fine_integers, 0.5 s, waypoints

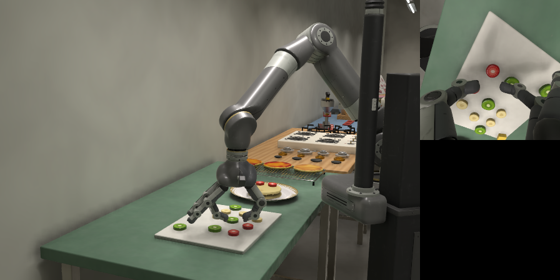R 33 507 49, 0 1 -100, 24 97 1, 38, tips 0 -32 158, 30 125 157, 0 29 160, -30 125 157. Base. Camera -1219 970 510, 94 -29 -17, -29 -96 1
3334,50679,4876,3849,31144,152,3813,0,-3211,15789,3034,12468,15680,0,2932,16022,-3034,12457,15690,0,0,0

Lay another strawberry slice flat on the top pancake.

1742,51948,4099,2937,31247,261,3808,0,-3199,15795,3034,12474,15673,0,2892,16037,-3034,12437,15692,-2,0,-2
